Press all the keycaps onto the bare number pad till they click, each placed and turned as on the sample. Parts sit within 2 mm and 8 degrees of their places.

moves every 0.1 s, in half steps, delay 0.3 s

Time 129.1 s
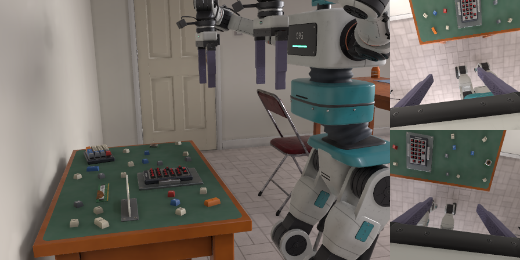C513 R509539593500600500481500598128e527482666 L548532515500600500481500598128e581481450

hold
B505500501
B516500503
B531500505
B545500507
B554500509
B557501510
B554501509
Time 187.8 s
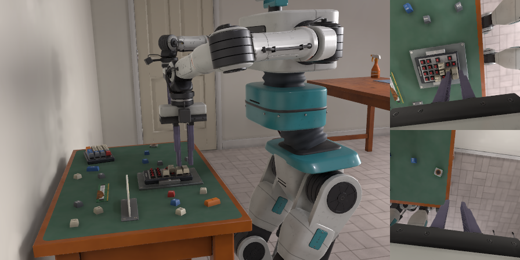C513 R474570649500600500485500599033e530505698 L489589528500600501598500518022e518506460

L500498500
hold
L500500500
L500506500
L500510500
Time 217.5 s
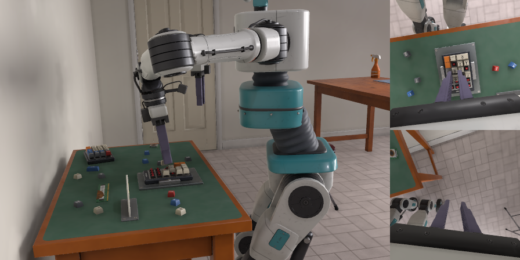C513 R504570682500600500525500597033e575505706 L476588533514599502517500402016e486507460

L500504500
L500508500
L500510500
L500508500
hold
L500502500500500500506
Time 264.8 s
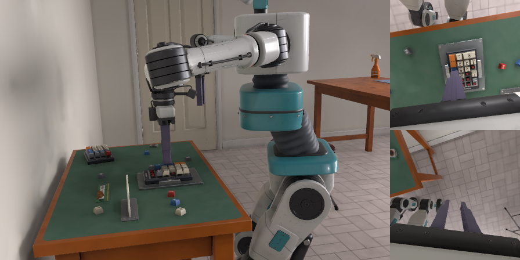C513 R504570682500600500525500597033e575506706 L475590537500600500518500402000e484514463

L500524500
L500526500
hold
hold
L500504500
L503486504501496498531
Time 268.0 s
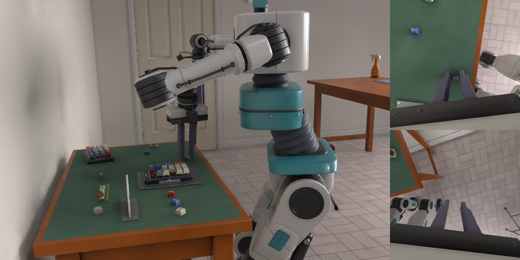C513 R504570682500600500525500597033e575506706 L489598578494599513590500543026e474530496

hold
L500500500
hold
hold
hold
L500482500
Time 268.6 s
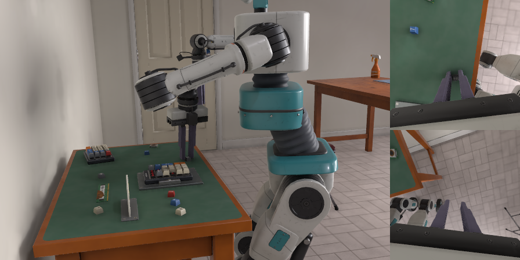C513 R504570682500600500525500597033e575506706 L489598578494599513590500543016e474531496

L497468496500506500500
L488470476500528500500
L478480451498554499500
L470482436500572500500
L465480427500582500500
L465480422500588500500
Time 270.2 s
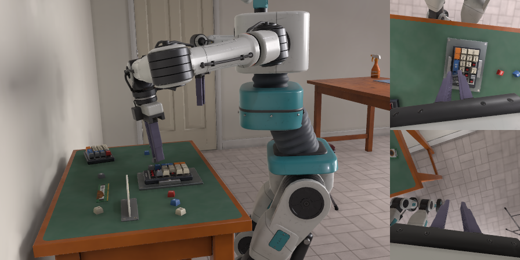C513 R504570682500600500525500597033e575506706 L469586535514599506537500407016e486513461

hold
hold
hold
L501504503
L501508503
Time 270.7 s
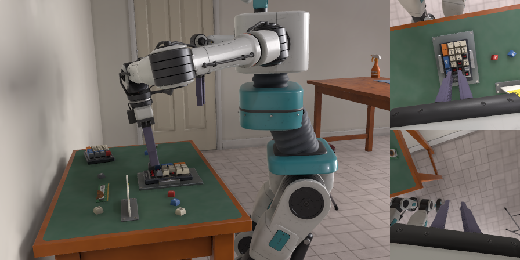C513 R504570682500600500525500597033e575506706 L467588531514599503517500402016e487514460

L502510501
L500508500
L500506500
L500504500500500500506
hold
hold
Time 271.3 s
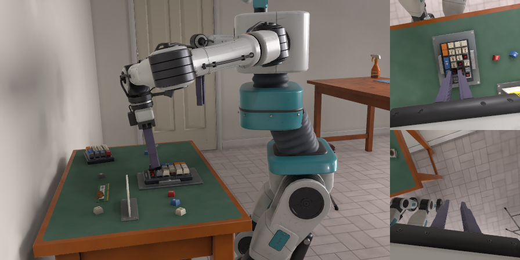C513 R504570682500600500525500597033e575506706 L467590531514599503517500402016e487514461

hold
L498498499498500504500
L490494497496500516500
L482490496495500527500
L487492498496500521500
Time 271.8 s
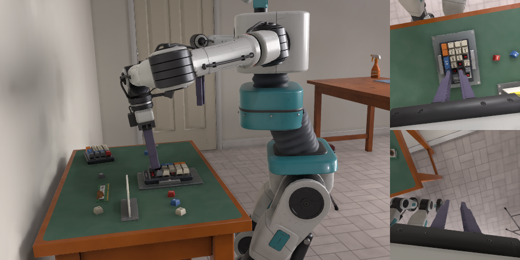C513 R504570682500600500525500597033e575506706 L467590531514599503517500402022e487515461

L496496500
hold
L500500500500500500478
hold
hold
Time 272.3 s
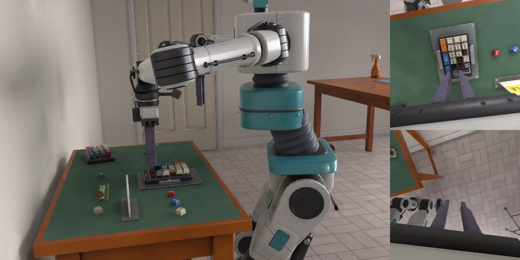C513 R504570682500600500525500597033e575506706 L464589531500600500517500402022e487513460

hold
hold
hold
hold
L500506500
L500512500
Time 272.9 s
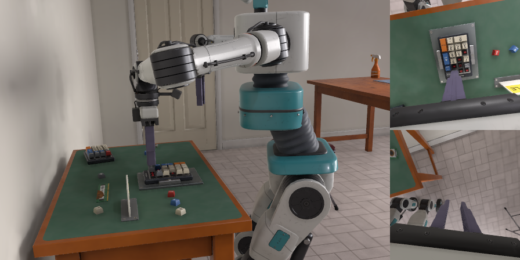C513 R504570682500600500525500597033e575506706 L464588531500600500517500402000e487513460

L500514500
L500516500
L500518500
L498522499
L498524499
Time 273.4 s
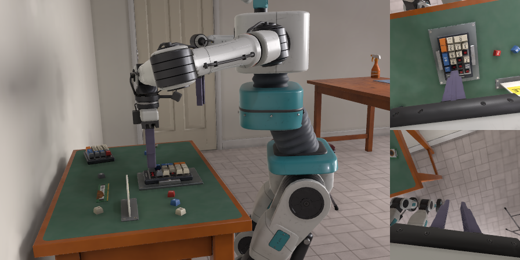C513 R504570682500600500525500597033e575506706 L464590531500600500517500402000e487514460

hold
L501526498
hold
hold
hold
L498504499
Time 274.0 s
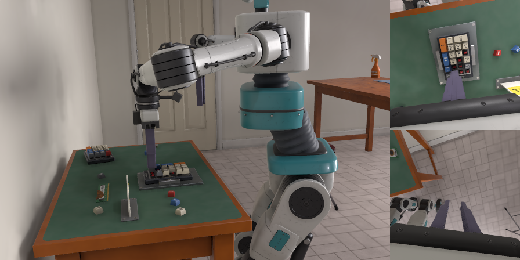C513 R504570682500600500525500597033e575506706 L464591531499600500517500402000e487514460

L503486495501494498531
L513478475502468496500
L526480453503438495500e542484456
L538490434504416493500e564482438
L544498421506404492500
L547506416509400491500
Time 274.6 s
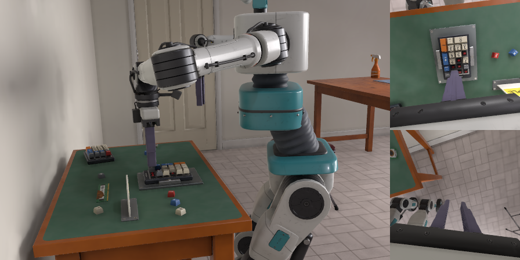C513 R504570682500600500525500597033e575506706 L465588529501600500527500404000e489514458

L543510419508402493500
L535516435507418495500
L524518452506436496500
L514518471504458497500
L506514487503476499500
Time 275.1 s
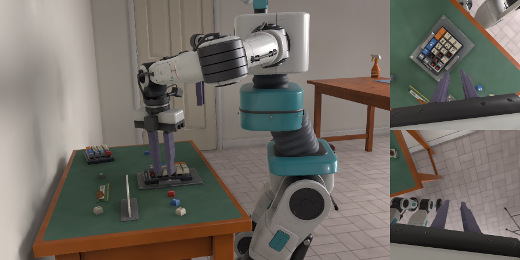C513 R504570682500600500525500597033e575506706 L476588508504599510592501460031e515510439

L502508496500488500500
hold
hold
L500514500500504500495
L501528503
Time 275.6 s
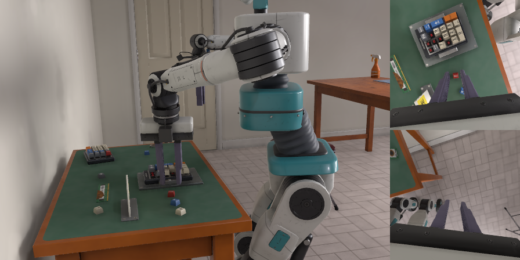C513 R504570682500600500525500597033e575506706 L480592501500599515600500496031e527508435

L501528503500504500500
L500522500500502500500
L500514500
L500508500
hold
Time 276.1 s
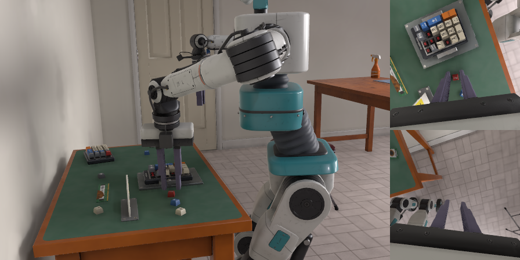C513 R504570682500600500525500597033e575506706 L480596501501599514600500494026e525509435

hold
L500500500500500500488
hold
hold
hold
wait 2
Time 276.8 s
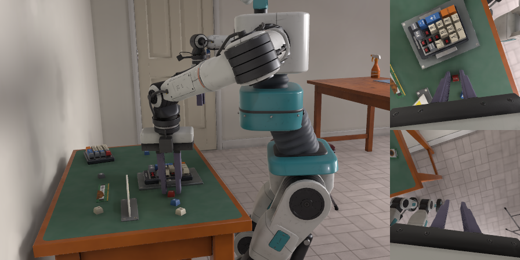C513 R504570682500600500525500597033e575506706 L480598501501599514600500494026e525510435

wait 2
L500482500
L498466504500506500500
L491464518500532500500
L480470535500560500500e447504516
L474472547500582500500e423506529
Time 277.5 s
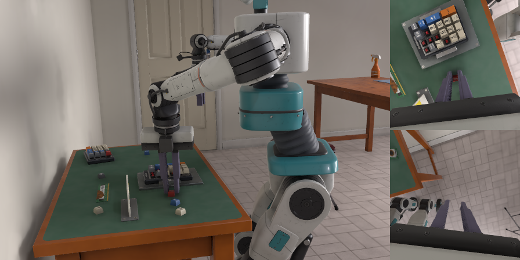C513 R504570682500600500525500597033e575506706 L480598501501599514600500494016e525509435

L469470554500594500500e411506538
L467476557500598500500
L467486557500596500500
L472498546500582500500
L481506533500564500500
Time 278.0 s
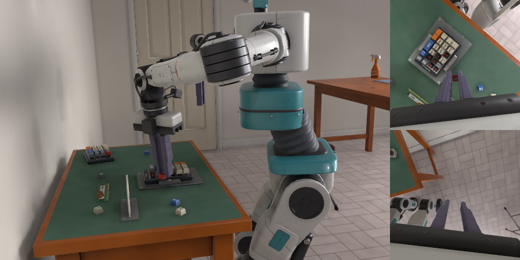C513 R504570682500600500525500597033e575506706 L475588511509599512579500439016e510510441

L488508519502542501500
L494508508501524503500
L499506502499510502500
L502502501500504500500
hold
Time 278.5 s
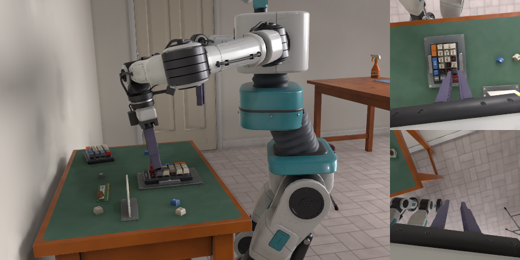C513 R504570682500600500525500597033e575506706 L469587521515599503525500403016e494513453

hold
L500504500
L502508501
L503510499
L501508498
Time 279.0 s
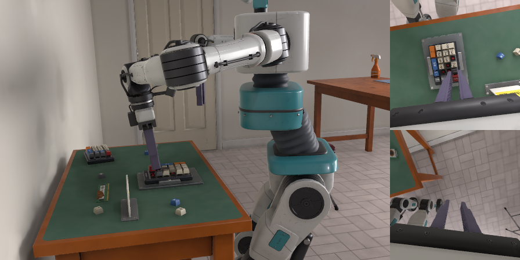C513 R504570682500600500525500597033e575506706 L468588522514599502517500402016e493513454

L500506500
L500504500500500500506
hold
hold
hold
